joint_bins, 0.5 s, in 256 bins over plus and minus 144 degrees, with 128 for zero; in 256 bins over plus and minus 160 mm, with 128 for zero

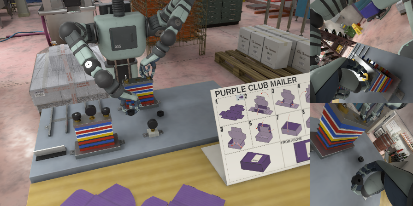R joints 111 12 30 63 -7 -55 -89, 576 -69 73, 0 -1 -100, -13 99 -1, 24, tips 13 19 104, 20 55 106, 5 57 105, -8 34 51. L joints 139 25 34 111 3 -38 -89, 421 54 154, 1 -1 -100, 18 98 -1, 18, tips 12 -22 105, 20 -53 105, 5 -54 106, -8 -36 47. Torso joints 667. Base. Camera 1526 -210 648, -84 22 -49, 28 96 -4

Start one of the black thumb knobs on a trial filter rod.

142 133 131 144 134 129 129 29 128 131 128 128 126 128 129 126 128 128 129 125 130 128 129 127 128 125 130 135 129 137 128 128 117 128 128 118 128 128 129 132 128 128 128 128
